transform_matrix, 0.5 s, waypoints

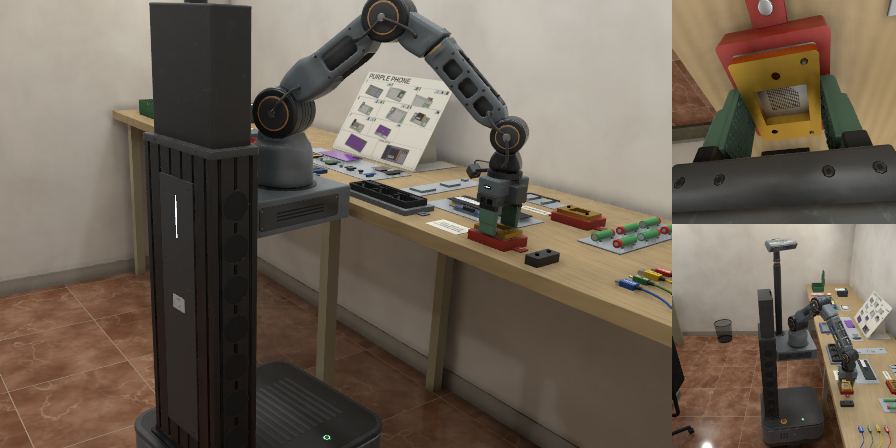R 259 -457 37, -1 0 -100, 99 -13 -1, 56. Base. Camera -894 -1142 422, 67 68 -29, 72 -69 4
matrix: 0.133 0.991 -0.005 0.259 0.991 -0.133 0.000 -0.457 0.000 -0.005 -1.000 0.037; gripper: 0.056
base: 0.000 0.000 0.000

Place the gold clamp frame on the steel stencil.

matrix: 0.133 0.991 -0.005 0.259 0.991 -0.133 0.000 -0.458 0.000 -0.005 -1.000 0.034; gripper: 0.071
